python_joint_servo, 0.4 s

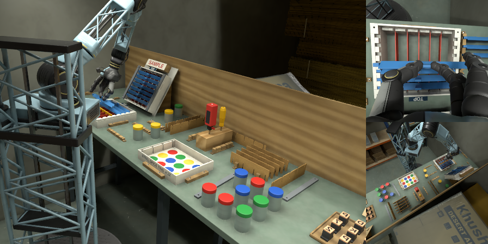R joints 41 45 46 111 -16 50 -34, 612 25 123, -22 32 -92, 71 70 8, 17, tips 0 -22 176, 30 95 176, 0 19 178, -30 95 176. Torso joints 564. Base. Camera -1079 -597 672, 93 7 -37, 10 -99 6
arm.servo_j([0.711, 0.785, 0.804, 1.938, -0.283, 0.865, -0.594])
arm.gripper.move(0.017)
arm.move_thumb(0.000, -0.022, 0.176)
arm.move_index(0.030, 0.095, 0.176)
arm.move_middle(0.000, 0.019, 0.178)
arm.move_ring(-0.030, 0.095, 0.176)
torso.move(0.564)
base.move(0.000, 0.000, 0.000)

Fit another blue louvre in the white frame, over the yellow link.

arm.servo_j([0.730, 0.805, 0.778, 1.970, -0.302, 0.830, -0.616])
arm.gripper.move(0.003)
arm.move_thumb(0.000, -0.018, 0.175)
arm.move_index(0.030, 0.096, 0.176)
arm.move_middle(0.000, 0.012, 0.176)
arm.move_ring(-0.030, 0.096, 0.176)
